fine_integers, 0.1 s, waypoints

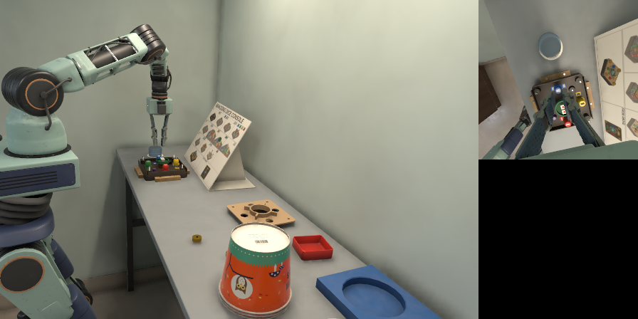R 533 381 115, 0 0 -100, 98 -21 0, 19. Base. Camera -107 -1005 543, 58 75 -31, 80 -59 7
53303,38144,11545,-24399,-19750,-46,1929,0,0,0

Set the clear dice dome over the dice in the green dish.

53303,38179,11509,-24403,-19754,-26,1928,518,2910,1
